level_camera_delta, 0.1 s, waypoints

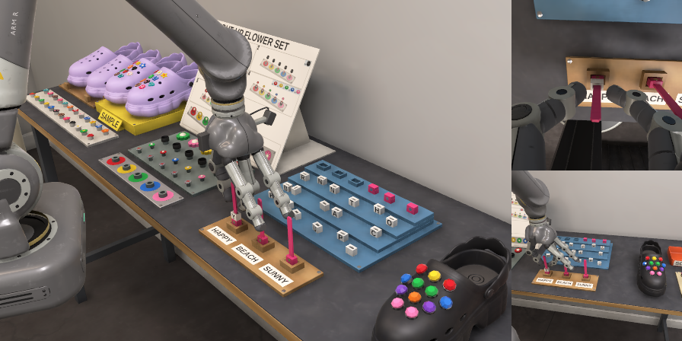R -81 596 1061, -1 100 3, 57 3 -82, 22, tips 0 -24 176, 30 123 159, 0 21 178, -30 123 159. Base. Camera 666, -3 45 89, 100 7 0

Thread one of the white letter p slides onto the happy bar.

R500474500500500500501t500500500i500502499m500500500r500502499 B501500500
